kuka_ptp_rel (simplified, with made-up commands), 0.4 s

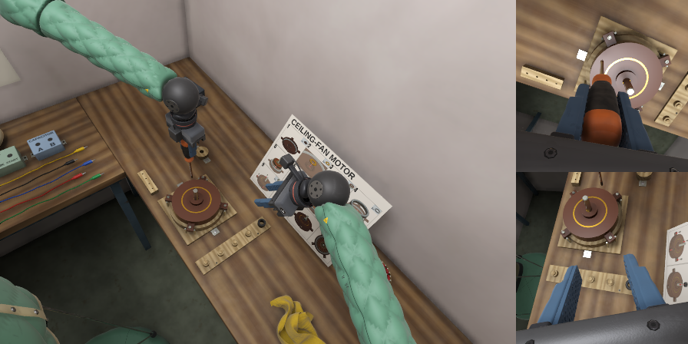R joints 69 35 -77 105 -78 65 -49, 690 49 1103, -22 62 -76, 94 35 1, 46. L joints 98 64 -114 124 -97 74 70, 614 319 1061, 0 0 -100, 17 -98 0, 29. Torso joints 842. Base. Camera 370 -218 1801, 41 40 -82, 79 -60 10

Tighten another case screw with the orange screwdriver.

L: PTP_REL {A1 -1.10, A2 -1.22, A3 1.58, A4 -2.70, A5 0.79, A6 0.29, A7 46.01}
L: GRIP(19.1)
